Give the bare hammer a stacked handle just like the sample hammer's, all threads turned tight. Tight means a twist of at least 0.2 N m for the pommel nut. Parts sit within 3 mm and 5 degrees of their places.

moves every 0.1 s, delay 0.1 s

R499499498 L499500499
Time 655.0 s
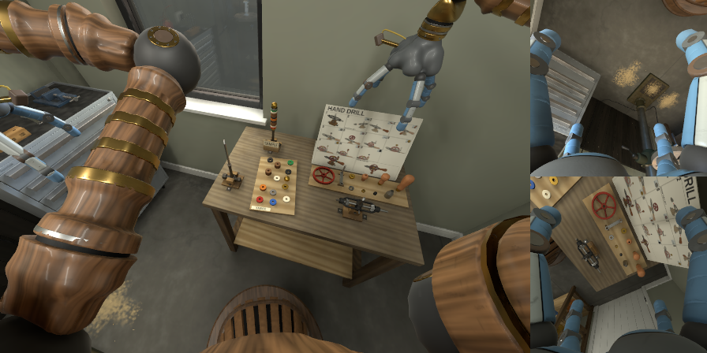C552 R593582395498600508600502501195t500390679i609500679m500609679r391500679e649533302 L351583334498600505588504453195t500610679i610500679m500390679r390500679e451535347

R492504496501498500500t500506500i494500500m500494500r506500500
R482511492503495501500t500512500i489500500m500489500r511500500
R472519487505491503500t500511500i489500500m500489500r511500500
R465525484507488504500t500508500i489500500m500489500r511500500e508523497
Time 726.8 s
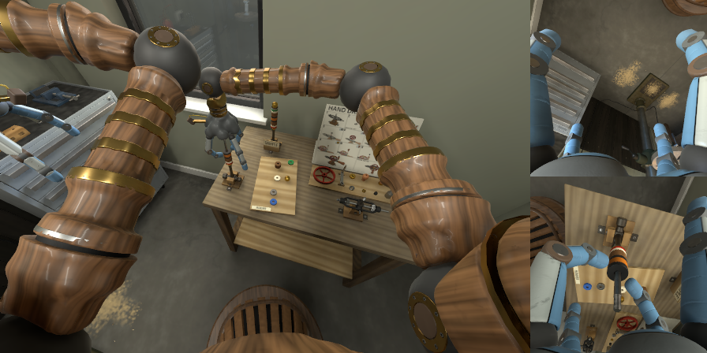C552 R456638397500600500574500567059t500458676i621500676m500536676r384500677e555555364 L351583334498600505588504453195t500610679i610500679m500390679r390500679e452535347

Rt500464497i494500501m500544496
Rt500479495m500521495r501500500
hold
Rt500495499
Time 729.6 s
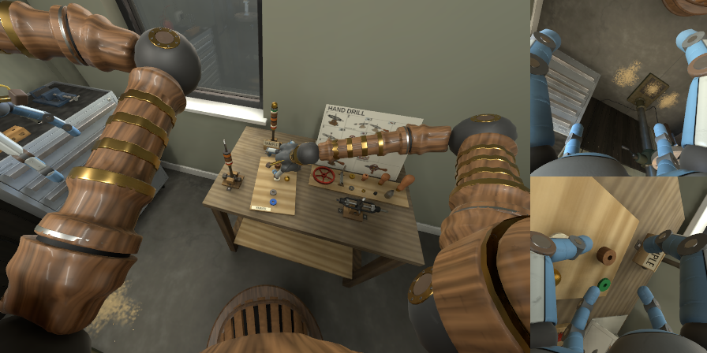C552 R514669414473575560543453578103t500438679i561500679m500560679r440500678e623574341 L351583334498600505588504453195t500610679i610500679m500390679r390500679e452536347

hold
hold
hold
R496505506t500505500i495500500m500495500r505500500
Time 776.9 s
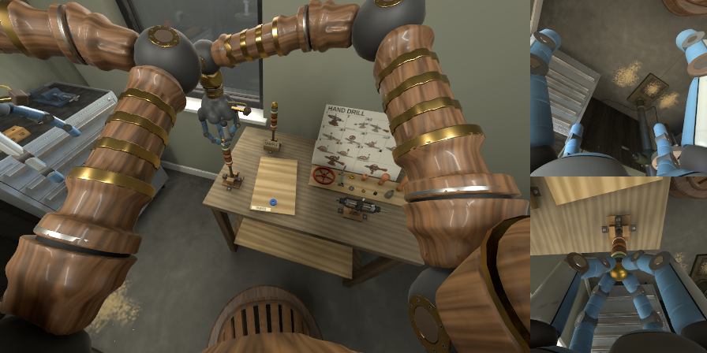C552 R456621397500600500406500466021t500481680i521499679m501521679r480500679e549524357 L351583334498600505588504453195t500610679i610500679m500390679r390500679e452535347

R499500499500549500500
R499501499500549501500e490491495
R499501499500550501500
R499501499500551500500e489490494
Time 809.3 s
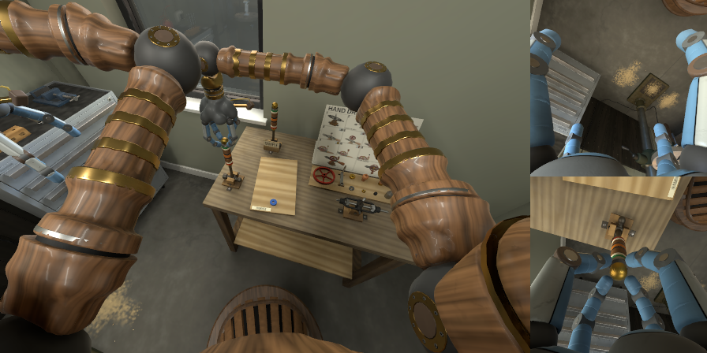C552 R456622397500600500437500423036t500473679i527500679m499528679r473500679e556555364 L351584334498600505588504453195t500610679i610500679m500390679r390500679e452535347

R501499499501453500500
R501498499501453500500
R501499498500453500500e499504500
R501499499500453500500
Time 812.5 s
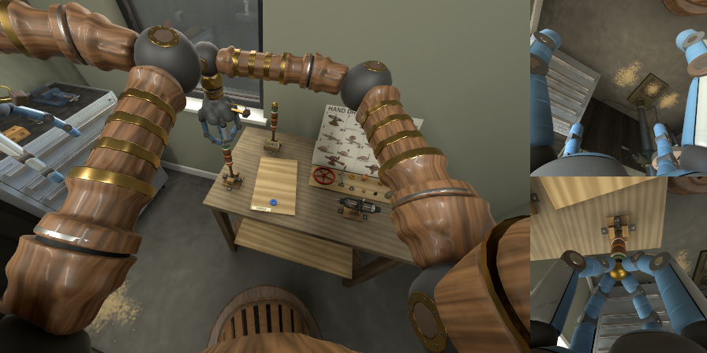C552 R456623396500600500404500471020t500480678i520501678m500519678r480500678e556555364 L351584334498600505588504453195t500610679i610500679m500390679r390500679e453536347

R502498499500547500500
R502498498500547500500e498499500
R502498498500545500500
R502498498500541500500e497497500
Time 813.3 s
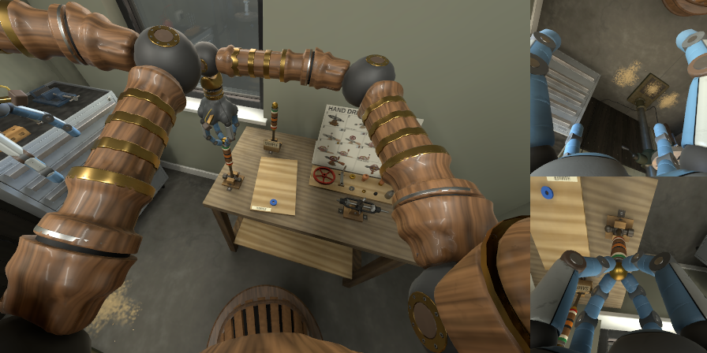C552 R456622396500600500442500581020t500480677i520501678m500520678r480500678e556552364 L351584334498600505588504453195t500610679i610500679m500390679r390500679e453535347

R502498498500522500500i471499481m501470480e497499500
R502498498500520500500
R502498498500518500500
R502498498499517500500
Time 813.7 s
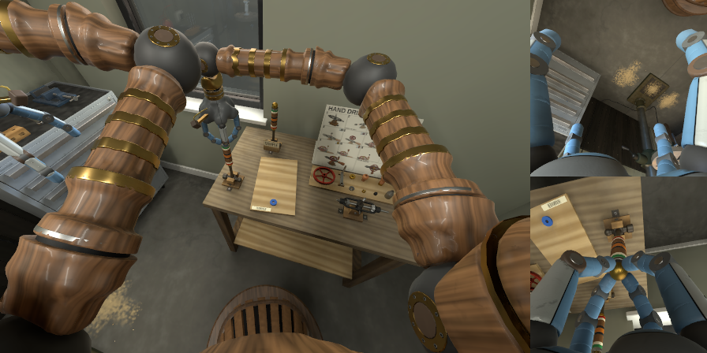C552 R456622396500600501472499596020t500480677i520500678m500520678r480501678e556551364 L351584334498600505588504453195t500610679i610500679m500390679r390500679e453535347

R502498498499516500500e496498500
R502498498500514500500
R502498498500513500500
R502498498500512500500
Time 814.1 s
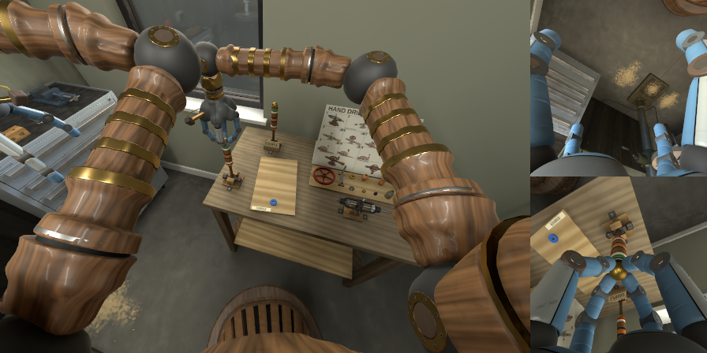C552 R456622396500600500495500600020t500480677i520500678m501519678r480501678e556550364 L351584334498600505588504453195t500610679i610500679m500390679r390500679e453535347

R501498498500509500500
R501498498500505500500
hold
hold
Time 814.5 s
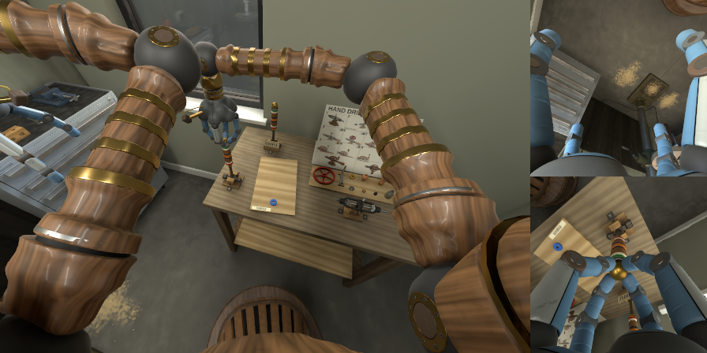C552 R456622396500600500507500600020t500480677i520500678m500519678r480501678e555550364 L351584334498600505588504453195t500610679i610500679m500390679r390500679e453535347

R502498498500508500500
R502498498500518500500e498499500
R502498498500531501500
R502498498500541501500e497496500
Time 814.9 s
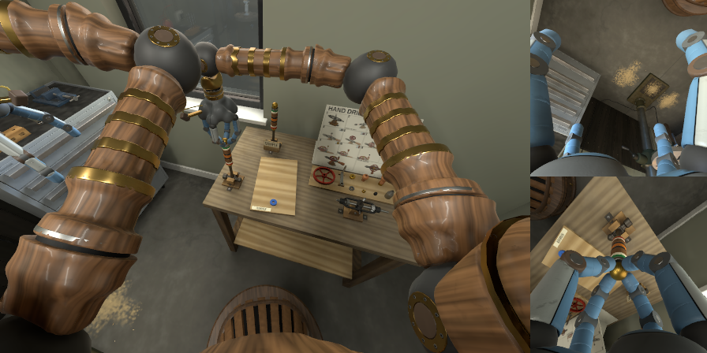C552 R456623396500600500526500597020t500480677i520500678m501519678r480501678e555550364 L351584334498600505588504453195t500610679i610500679m500390679r390500679e453535347

R501498498500545500500
R501498498500544500500e498496499
R501498498500537500500
R501498498500529500500
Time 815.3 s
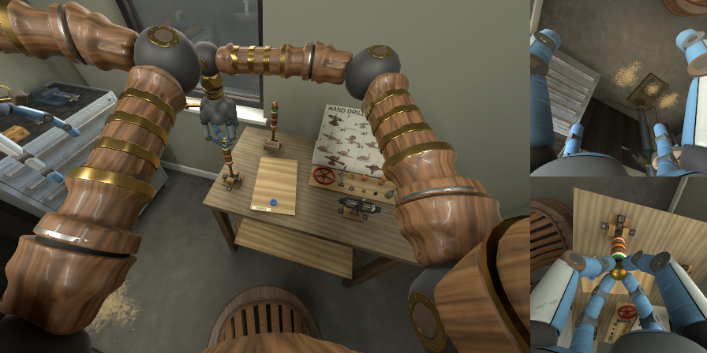C552 R456622396500600500579500561020t500480678i520499678m502519678r481501678e555547363 L351583334498600505588504453195t500610679i610500679m500390679r390500679e453535347

R501498499500523500500i470503481m497470481r528498482e499498499
R501498499500520501500m494470481r528495482
R501498498500518500500i471506481m493471481r528493482
R501498498500516500500
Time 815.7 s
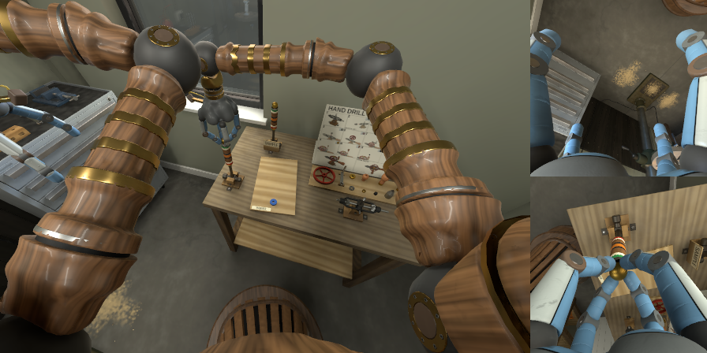C552 R456622396500600500595500530019t500480678i519496678m505519678r481506678e555546363 L351583334498600505588504453195t500610679i610500679m500390679r390500679e453535347

R501498498500514500500i471508481m491471481r528490482
R501498498500512500500
R501498498500507500500i471510481m490471481r528488482
hold
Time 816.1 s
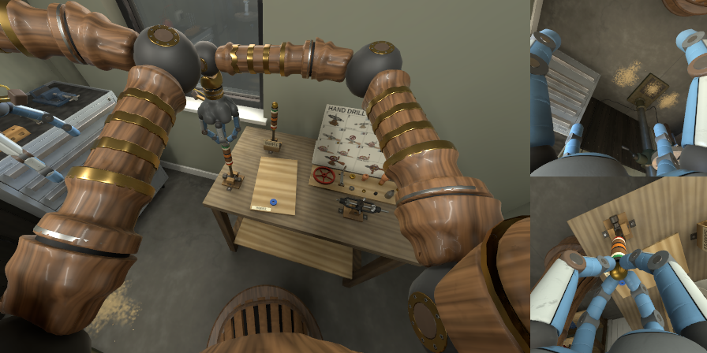C552 R456622396500600500599500512019t500480677i520496678m505519678r481505677e555545363 L351583334498600505588504453195t500610679i610500679m500390679r390500679e453535347

Rt501519489i471511480m488471481r527488482
hold
Rt501514492i477504486m496477486r521496487
R501497499t500505497i492503496m497492496r508497496
Rt500499500i500501500m501500500r500501500
R501497499t500499500i501501500m500501500r499500500e497498500
Rt500499500i501501500m500501500r498500500
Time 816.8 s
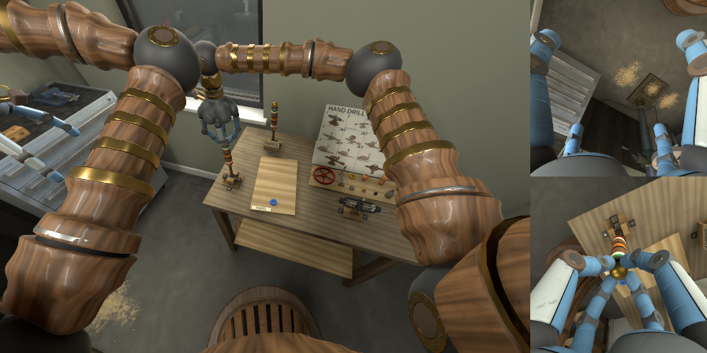C552 R456622396500600500599500511022t500479678i521496678m505520679r480504678e555545363 L351583334498600505588504453195t500610679i610500679m500390679r390500679e453535347

Rt500498499i501500499m500502499r498500499
R502498499t500494499i505501499m499507499r493499499
R502493499t500488501i513503500m496514500r488497501
R502487500t500484502i517503501m496517501r483497502
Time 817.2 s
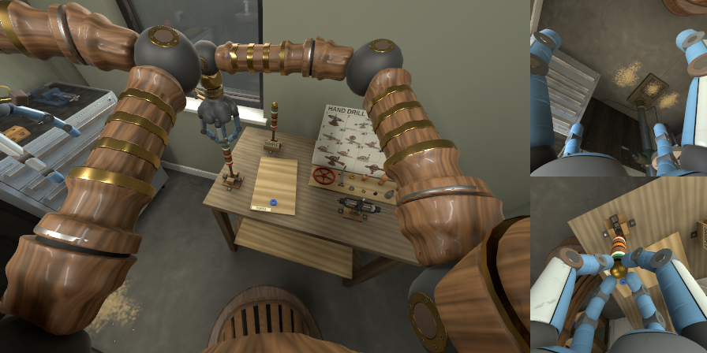C552 R456622396500600500599500511028t500475677i524496678m505523678r477504677e555544363 L351584334498600505588504453195t500610679i610500679m500390679r390500679e453535347

R506475502503500502500t500482501i519502501m497518501r481497501
R511464505506500504500t500482500i518501500m498518500r481498500e519481495
R518462508510500507500t500486500i516501500m499516500r484499500e532478493
R523466510514500509500e543482491
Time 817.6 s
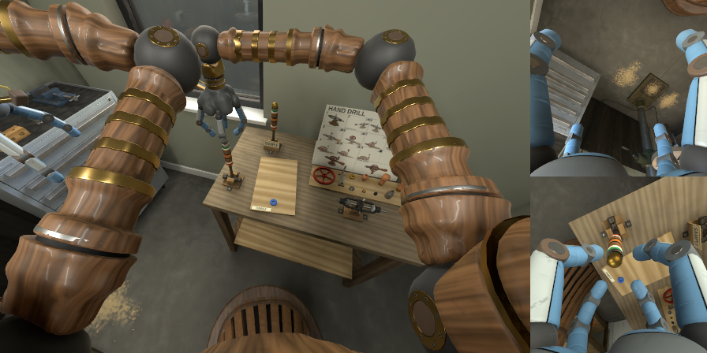C552 R458612398497600504599502511071t500453679i545499678m501544679r456500679e560539361 L351584334498600505588504453195t500610679i610500679m500390679r390500679e453535347

R527471513515500511500e549487489
R529476515515500511500r498500500
R529481516513500509500
R525486514510500507500
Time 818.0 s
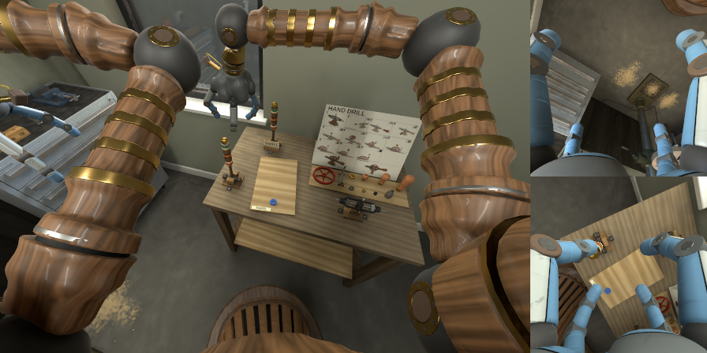C552 R468598405483595526598515513089t500445679i555500679m500555679r446500679e581531357 L351583334498600505588504453195t500610679i610500679m500390679r390500679e452535347

R514492508506500504500
hold
hold
hold
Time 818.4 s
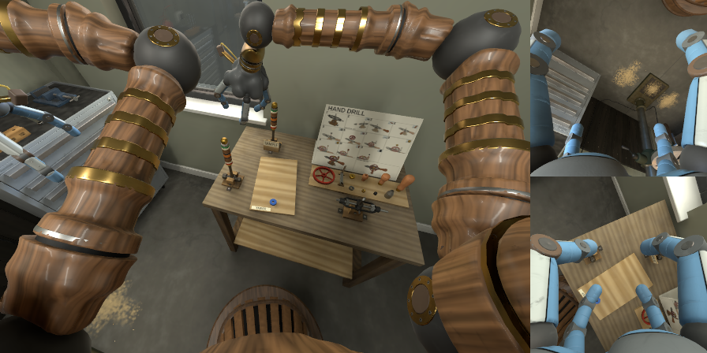C552 R475594409476590535597520514090t500445679i555500679m500555679r446500679e591531353 L351583334498600505588504453195t500610679i610500679m500390679r390500679e452535347

hold
hold
hold
hold
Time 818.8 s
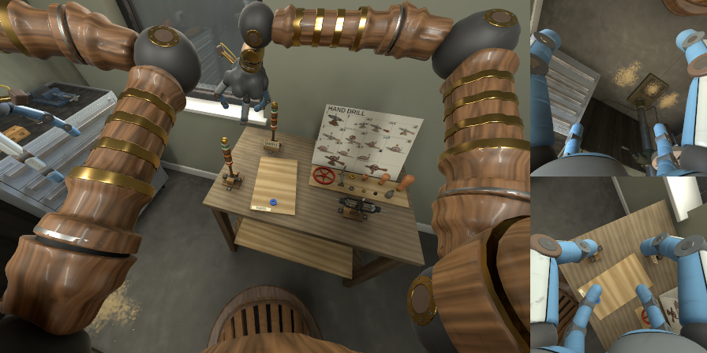C552 R475595409477591535597520514090t500445679i555500679m500555679r446500679e591531353 L351583334498600505588504453195t500610679i610500679m500390679r390500679e452535347

R501499499
hold
hold
hold
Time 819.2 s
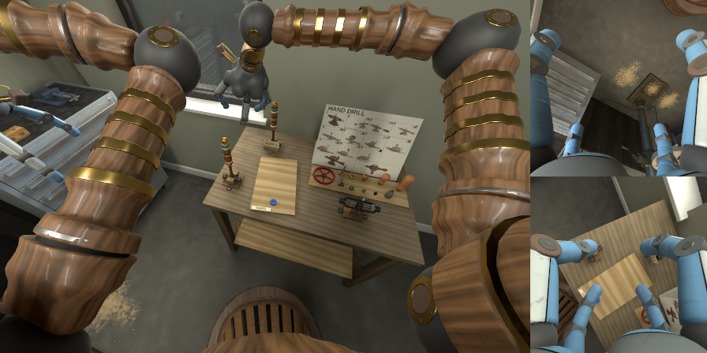C552 R475595409477591535597520514090t500445679i555500679m500555679r446500679e591531353 L351583334498600505588504453195t500610679i610500679m500390679r390500679e452535347

hold
hold
hold
hold
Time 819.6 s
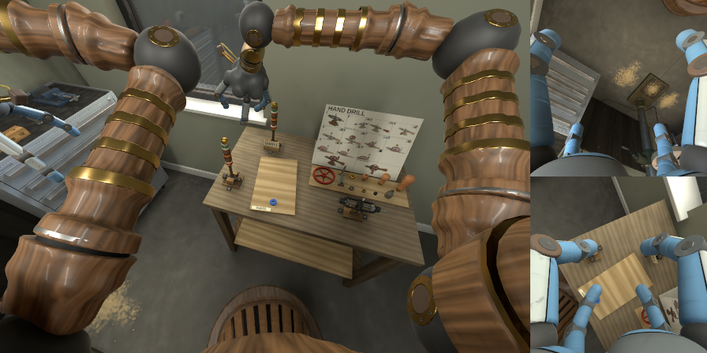C552 R475595409477591535597520514090t500445679i555500679m500555679r446500679e591531353 L351583334498600505588504453195t500610679i610500679m500390679r390500679e452535347

done
